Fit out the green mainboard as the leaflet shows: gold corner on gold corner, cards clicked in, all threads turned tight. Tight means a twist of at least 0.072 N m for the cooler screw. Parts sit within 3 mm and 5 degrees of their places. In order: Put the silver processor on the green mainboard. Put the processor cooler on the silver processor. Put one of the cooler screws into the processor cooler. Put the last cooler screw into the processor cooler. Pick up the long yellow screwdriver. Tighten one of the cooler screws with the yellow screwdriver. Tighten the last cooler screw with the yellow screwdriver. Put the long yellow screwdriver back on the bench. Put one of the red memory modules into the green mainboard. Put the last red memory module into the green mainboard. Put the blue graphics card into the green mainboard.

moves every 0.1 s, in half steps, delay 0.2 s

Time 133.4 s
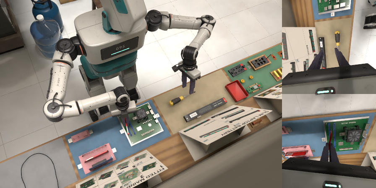C564 R507816353513596476596494527005e427745343 L592793399520594472449534579051e613748482

R517522514493480503500
R508514506497488500500
hold
R500500500500500500500
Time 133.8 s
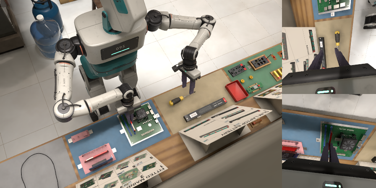C564 R513821357514595473589500545005e436746343 L592793399520594472449534579051e613748482

hold
hold
R500504500
R500512500500502500500
R500522500
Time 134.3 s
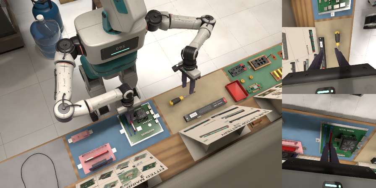C564 R513821357514595473589500546005e436746343 L592793399520594472449534579051e613748482

R500528500
R500518500
R499514502500500500500
hold
